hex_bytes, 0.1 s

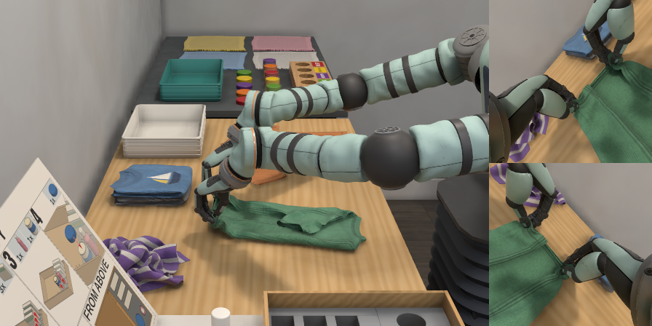R -54 623 1282, 3 99 -12, -99 1 -15, 0, tips 14 38 102, 17 48 106, 3 43 104. L -59 624 1170, 5 99 12, 96 -1 -26, 0, tips 15 -40 102, 17 -48 106, 4 -42 103. Base. Camera 662, 0 40 92, 100 0 0

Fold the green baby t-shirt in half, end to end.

8227C379C7CC8117F7FFF8008008008008008008037F380181284179983680881BFFF800800800800800800800800800800800800
